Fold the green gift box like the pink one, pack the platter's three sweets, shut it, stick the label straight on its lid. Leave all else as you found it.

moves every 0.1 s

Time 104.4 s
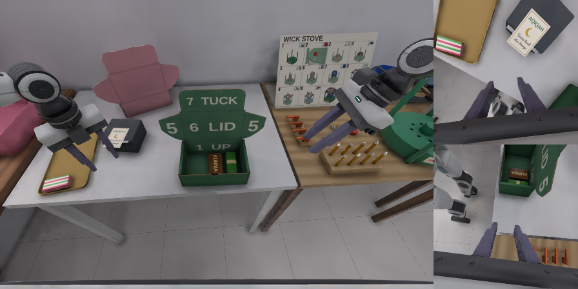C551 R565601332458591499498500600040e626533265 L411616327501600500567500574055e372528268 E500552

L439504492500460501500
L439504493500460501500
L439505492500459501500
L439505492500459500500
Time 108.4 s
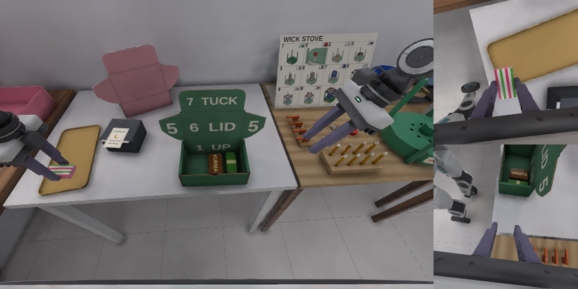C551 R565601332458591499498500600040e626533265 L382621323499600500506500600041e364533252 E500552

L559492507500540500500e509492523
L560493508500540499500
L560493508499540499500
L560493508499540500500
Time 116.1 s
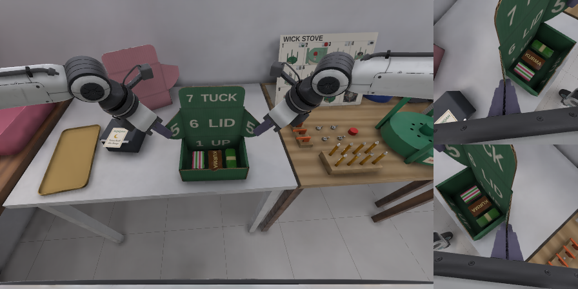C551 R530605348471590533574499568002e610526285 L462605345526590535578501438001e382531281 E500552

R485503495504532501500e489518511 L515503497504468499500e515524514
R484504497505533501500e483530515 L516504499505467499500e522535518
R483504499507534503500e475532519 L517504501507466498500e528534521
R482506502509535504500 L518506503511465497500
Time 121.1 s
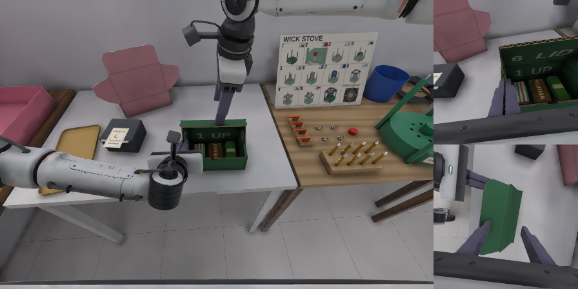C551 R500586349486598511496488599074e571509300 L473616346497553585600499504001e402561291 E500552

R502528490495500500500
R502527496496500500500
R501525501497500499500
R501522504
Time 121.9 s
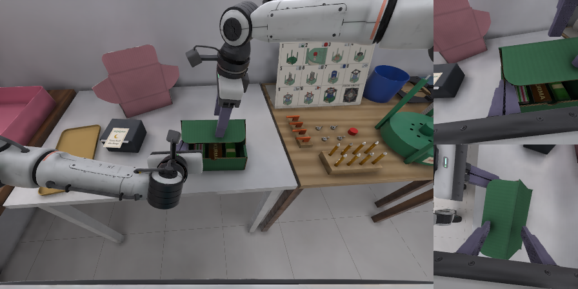C551 R500596347486599504496496600074e570515302 L472616346497554584600499504003e402561291 E500552

R501486499 L499500496
R501492501 L502496481499499500500
R501498501 L501493470e501503499
R501500500 L495493474e497500498
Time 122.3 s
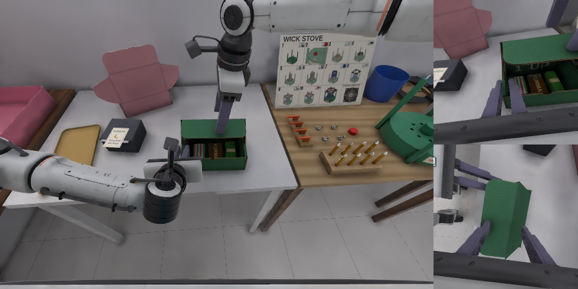C551 R501592347486599503496496600074e570514301 L472614337496555584600499505015e402562291 E500552

L487496483e489498494
L475499492e477494487
L470500501499505501540e465483480
L478499512494519505540e453464473
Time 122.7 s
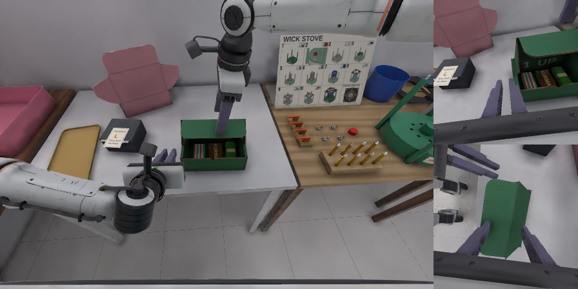C551 R501593347486599503496496600074e570514301 L462614335501556583600501498015e392558285 E500552

L488498520490531509540
L492498520490533509540e461461466
L493498517491530508539e474470473
L494497515491528507500e487468486
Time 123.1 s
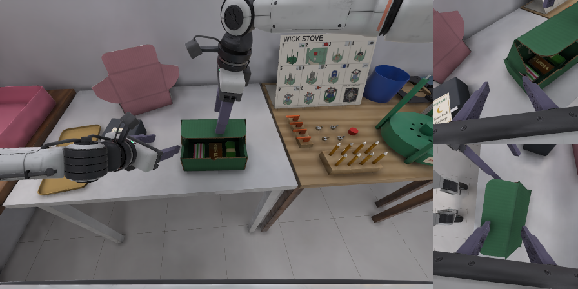C551 R501592347486599503496496600074e570514301 L458613343525568569590510457080e375541272 E500552

Re500499500 L496497514492527507500e497464498
L500498511493524506500
L503501507494521505500
R500501500499500500500 L503502505494520506500e513481514
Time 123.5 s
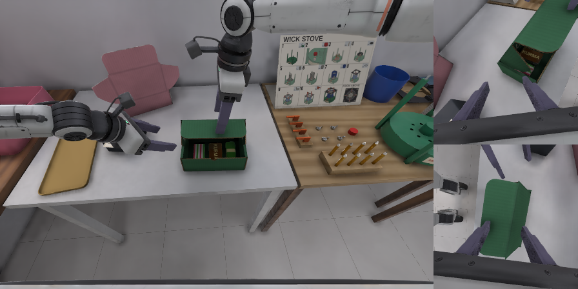C551 R501593347486599503496496600074e570514301 L457612348541578547565511424080e376526274 E500552

L503502505494520506500e510495512
L506503503493522506500e509510513
L511504502492526507500e514520519
L514506500491530508500e523523526
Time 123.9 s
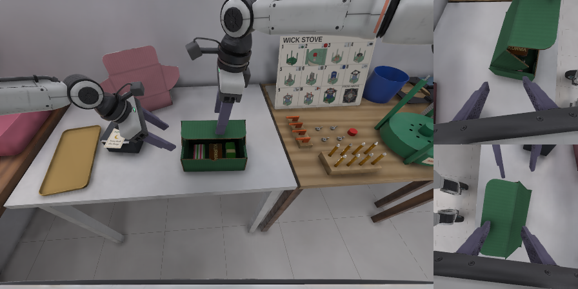C551 R501593347486599502496497600074e570514302 L460614350545585526538508408080e381530281 E500552

L515509500492529508500
L515515500494522506500
L513520501496514503500
L508522500
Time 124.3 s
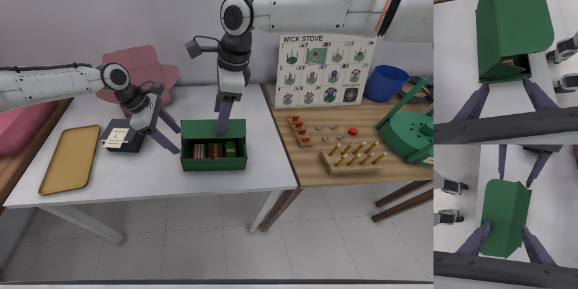C551 R501593347486599502496497600074e570514301 L467621350543590501503499400080e394536292 E500552

R500504499501500500500 L504518500
R500512498502500500500 L501510500
R500519497503500500500 L500508500
R500522499504500500500
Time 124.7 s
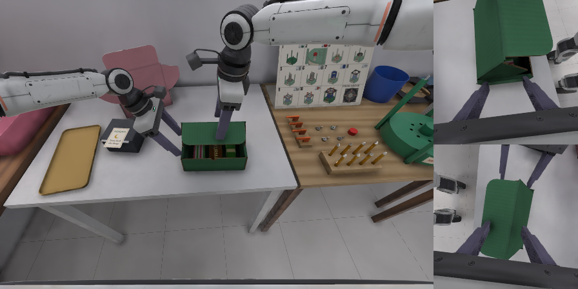C551 R501598346486599506496493600074e571515302 L467623350543590501503499400080e395539293 E500552

R500522501506500501500
R500522503508500501500
R500520504509500500500e502499499
R500518505507500500500e499499500
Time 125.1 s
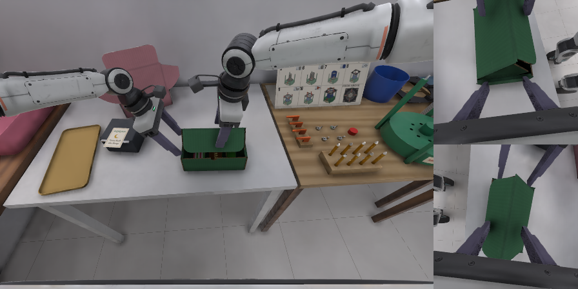C551 R501606347486597517496482598075e573516302 L467622350544590501503499400080e395539293 E500552

R500516506505500500500
R500514505
R500514503
R501514501
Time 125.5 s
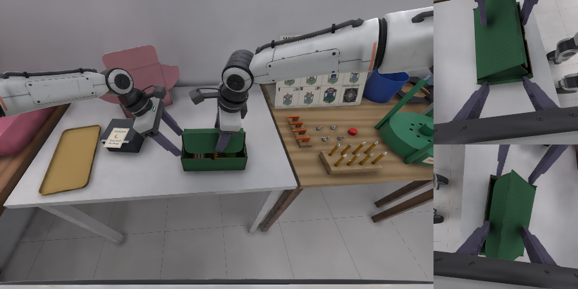C551 R501613348485597520496480598075e572518303 L467623350544590501503499400080e395539293 E500552

R501514499
R500513497
R500513496499500500497
R500510497498500500496
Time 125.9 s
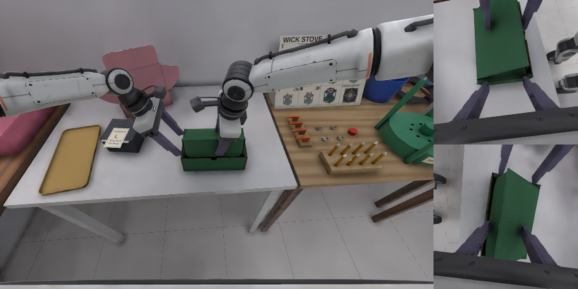C551 R501616347485597521497478597075e572520303 L467623350543590501503499400080e395539293 E500552

R500507499498500500509
hold
hold
hold
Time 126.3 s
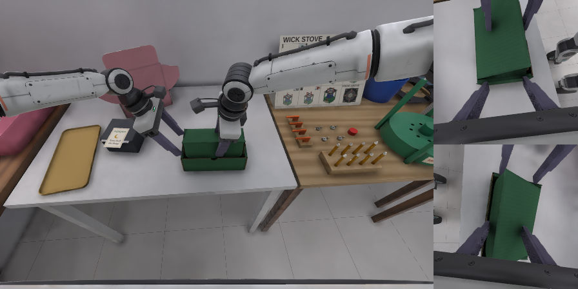C551 R501617346485597521497478598075e572520303 L467623350544590501503499400080e395539293 E500552

hold
hold
R501495494
R501488488e505487496
R501489483498500500500
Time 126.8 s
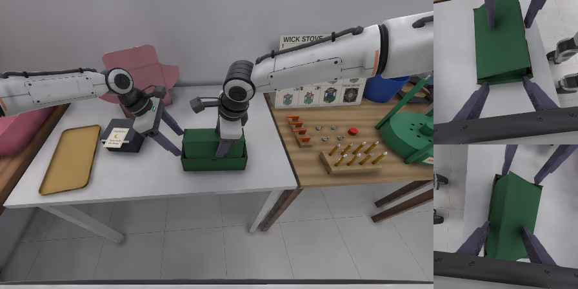C551 R501614343485597520497479598074e573518302 L467622350544590501503499400080e395539293 E500552

R501495483497500500500
R500500490
R500502496
hold
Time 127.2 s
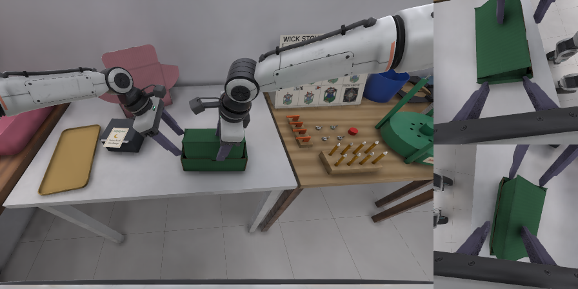C551 R501612339485597519497480598074e575516301 L467622350544590500503499400080e395539293 E500552

R500500501500500500500 L500501501500500500500
hold
hold
R500500500
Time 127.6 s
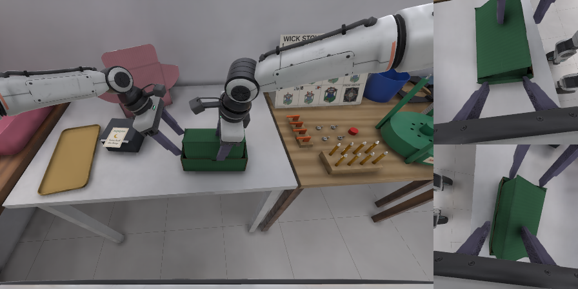C551 R501612339485597519497480598074e575515301 L468622350544590500503498400080e395539293 E500552

hold
R500501500
R500512496497500500500 L500503499501500501500
R500528491493500500500 L500507499502499502500
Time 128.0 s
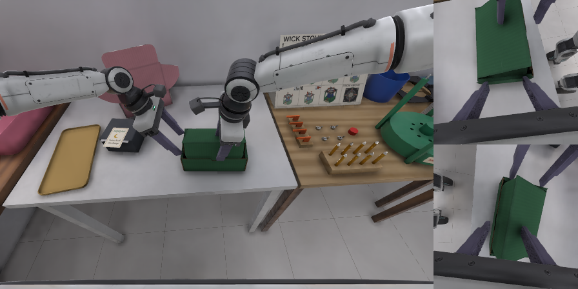C551 R501612339485597519497481598074e575517301 L467622350544590500503499400080e395539293 E500552

R500532491493500499500 L499508499
R500525496
R500514499
R500506499
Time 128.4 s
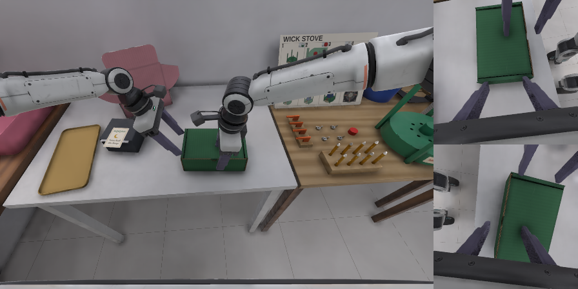C551 R501623337486598513497487599074e573523303 L467622350543590501504500400080e395539293 E500552

hold
hold
R502487500e503491498 L488492498504500503460
R505470502497499501460e510483495 L476478498509499504460
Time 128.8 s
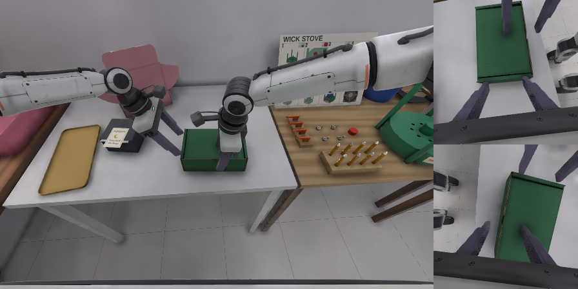C551 R502621336486598512497487599074e573521302 L465621349542591502504501400080e393537291 E500552

R515467509498499502460 L466477501520497507460
R526478514498500503460 L462488499529495510460e462477463
R529487517 L468494499529496509473e470484466
R527493516499500502460 L474496498525497507500
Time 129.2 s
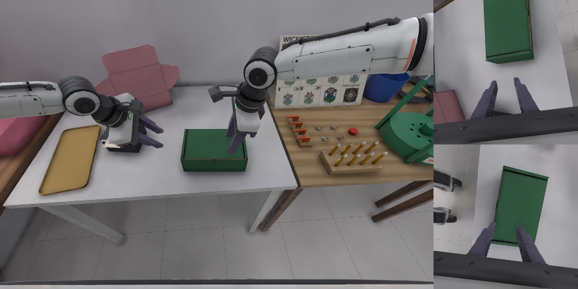C551 R511610341483598510497490599040e583518299 L450614349530587538507538408040e378528277 E500552

R526494515499500502460 L475497498523497507500e477514470
R526493514499500502500e510500498 L475495499524497507500e478527468
R527494515499499502500e516504494 L473494500525497508500e481533465
R528494515499500502500e518507493 L471494499526496508500e485532465
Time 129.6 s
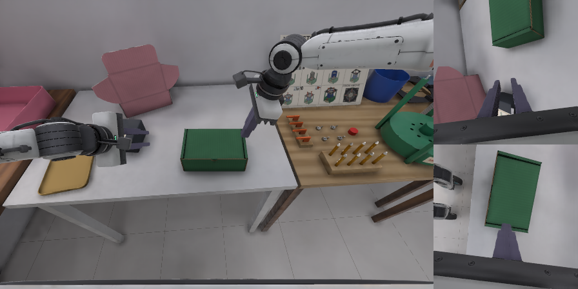C551 R523607348479598508496491600000e591520296 L439613348519571568506568427025e369538263 E500552

R529494516499500503500e515506493 L470493498526496508500e489527465
R530493516499500503500 L469493496526496508500e491522468
R524494513499500502500 L465494493525496507500
R512498507 L461497487523497505500
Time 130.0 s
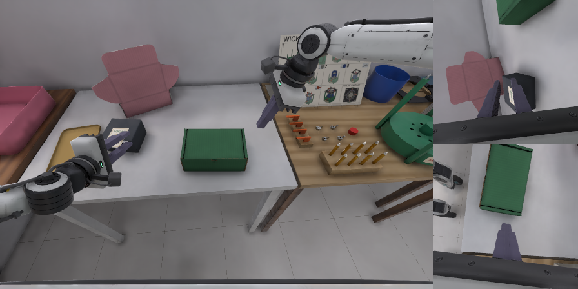C551 R535604354475597506497493600000e597522293 L425610346508542591501591458025e364547248 E500552

L460503482518499503500
L463508481513500501500
L471515488509500500500
L485524500
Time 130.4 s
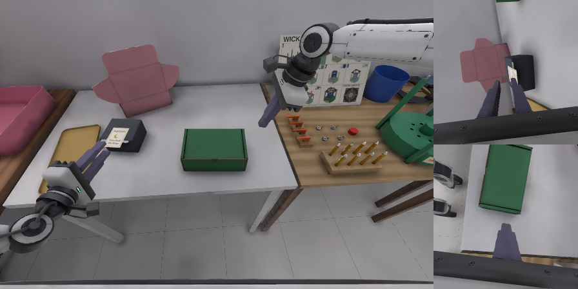C551 R535604355475597506497493600000e597522294 L409614339506522597499598478025e362547240 E500552

L495523507502500500500
L499513505
hold
hold
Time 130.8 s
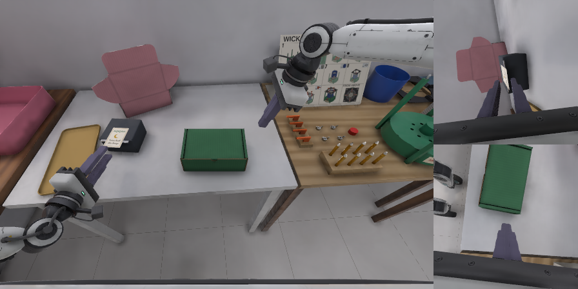C551 R535605355475597506497493600000e597522293 L408620341506520598499598480025e364551243 E500552

hold
L501502511
L501504522
L502505526
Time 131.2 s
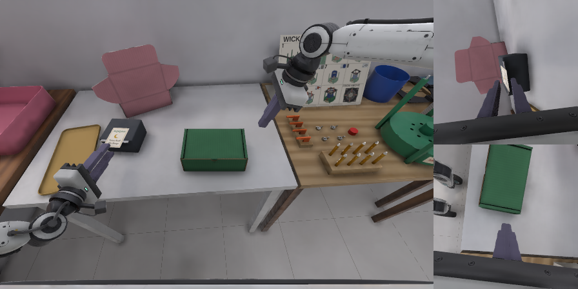C551 R535605355476597506497493600000e597522293 L408621345506520598499598480025e365553246 E500552

L501504524e505505515
L501502514
hold
hold
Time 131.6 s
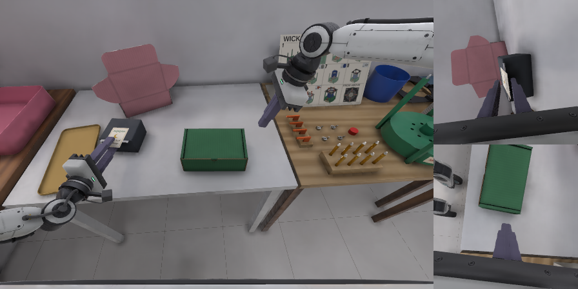C551 R535604355476597506497493600000e597522293 L409622352506520598499598480025e366555250 E500552

L499500500500500500474
hold
L500500500
hold
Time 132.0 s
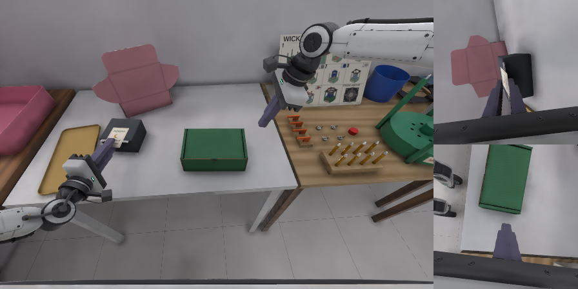C551 R535604355475597506497493600000e597522293 L409622352506520598499598480015e366555250 E500552

hold
hold
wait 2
L500496500
L500492500
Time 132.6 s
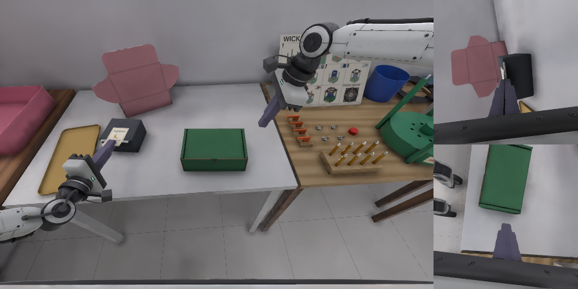C551 R535604355475597506497493600000e597522293 L409621352506520598499598480000e366554249 E500552

L500490500
L500489498
L503480493
L509473489
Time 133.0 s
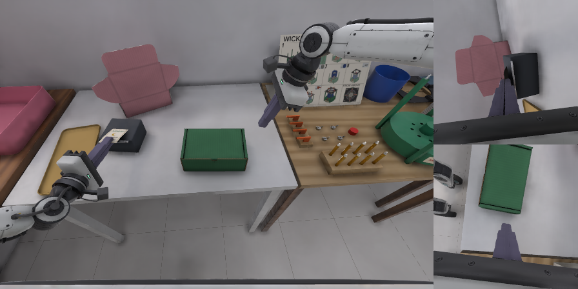C551 R535604355475597506497493600000e597522293 L409615350506520598499598480000e365551246 E500552

L528478491
L548489494499499500500
L560497496e516524532
L565500498499499500500e525531541
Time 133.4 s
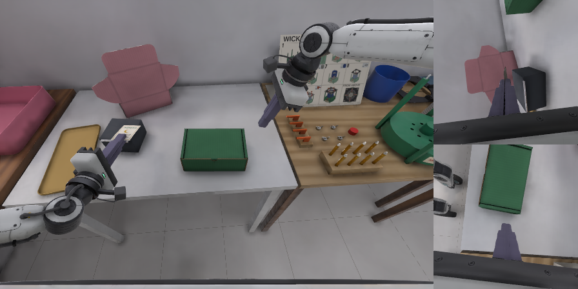C551 R535604355476597506497493600000e597522293 L427609347505522598499598478000e367555252 E500552

L567500498500499500500e533536543
L568500498500498500500e540538542
L568500497499498500500e547537539
L567501497e553534535
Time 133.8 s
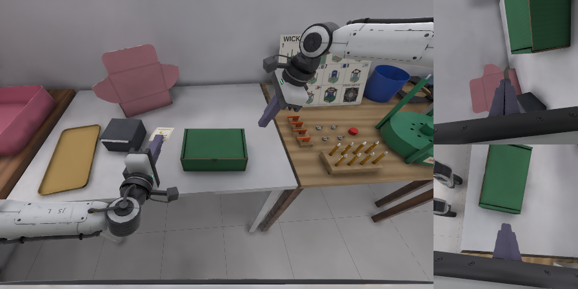C551 R535604355476597506497493600000e597522293 L457609346502523597499597477000e385571271 E500552

L567500498499499500500e558531530
L568500498e563528525
L568500497499499500500e566524520
L563500497e563518514
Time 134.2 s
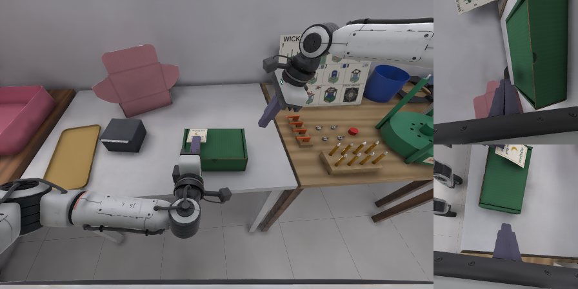C551 R535605355476597506497493600000e597522293 L487610345500524597500597476000e412584282 E500552

L539499498
L513500499
hold
hold
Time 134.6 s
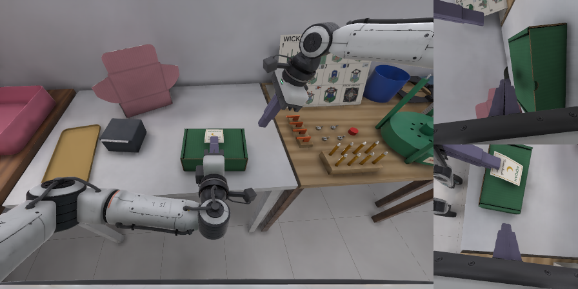C551 R535604355476597506497493600000e597522293 L497610344500524597500597476000e422586283 E500552

R475506502500501499500 L500500500500500500500
R449511504501501499500 L500501500
R437513505501501499500e453502520 L499508499
R439513504502502498500 L500515498500499500500
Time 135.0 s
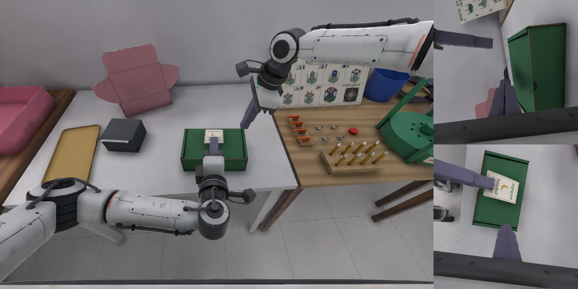C551 R521608356477597507498493600000e584523300 L497610344500524597500597476000e422586283 E500552

R441513504 L501516498
R445515504502502499500 L500514499
R462519503 L500511500
R481523501 L500507500
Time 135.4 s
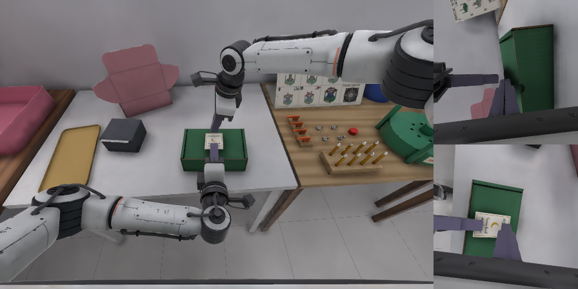C551 R496615358480597509500491600000e564529304 L497617344499524597500597476000e424589281 E500552

R495521501e492510501 L501503500
R499516500 L500501500500500500513
R500508500 L500499500
R501508500 L500498499
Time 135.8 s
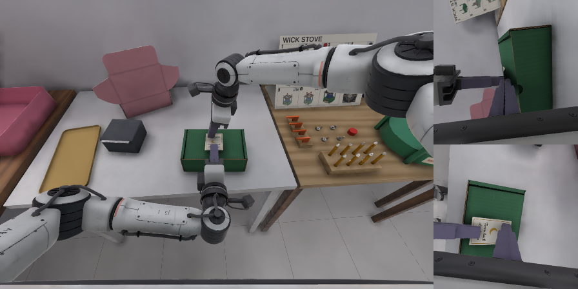C551 R494621358479597510500490599000e562532305 L497619344499524597500597476000e423589281 E500552

L500496498
L500496496
L500497489
L500498480
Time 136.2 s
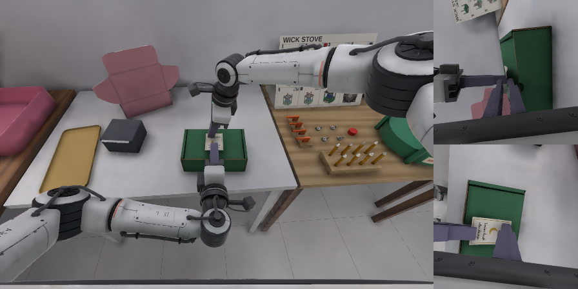C551 R494621358479597510500490599000e562532305 L497617341499524597500597476013e423590281 E500552

L500499474e501506496
L500498473
L500498484
L500500495
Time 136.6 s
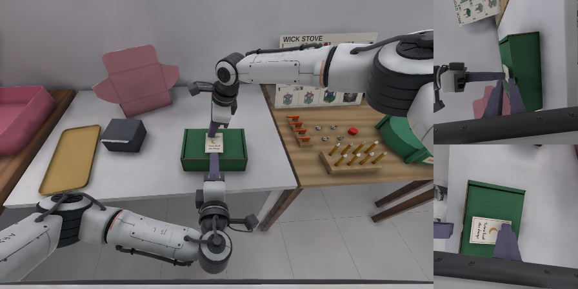C551 R494621358479597510500490599000e562532305 L497615331499524597500597476013e424592279 E500552

hold
hold
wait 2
L500501502
hold
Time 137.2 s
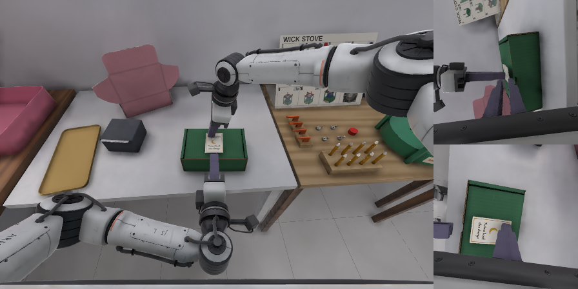C551 R494621358479597510500490599000e562532305 L497616331499524597500597476013e424592278 E500552

L499501502
hold
hold
hold
R500498498500500500526 L478492501
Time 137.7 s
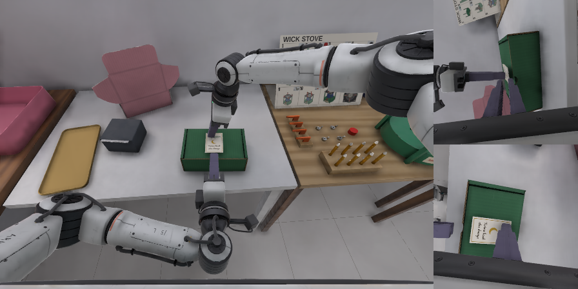C551 R494621358479597510500490599000e562532305 L497616331499524597500597476013e424592278 E500552

R500489495499500500500 L455484502500500500540
R500485484497500500500 L446483505500500500540e445477498
R501490473495500500500 L446486508500500500540e446473494
R501501475495500500500 L447489510500500500540e447471488
